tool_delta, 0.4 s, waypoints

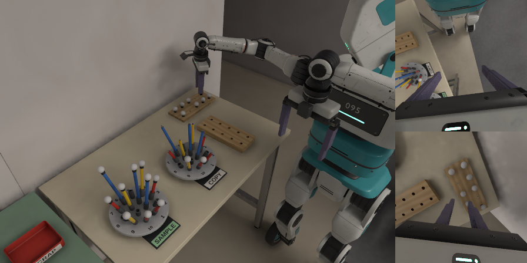R 6 851 1324, -3 100 5, -24 -6 97, 42. L 305 632 682, 0 100 0, 66 0 -75, 128. Base. Camera 988, 0 65 76, 100 0 0

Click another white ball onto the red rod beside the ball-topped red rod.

R439560533506498500500 L500500500500500500500 B500500500
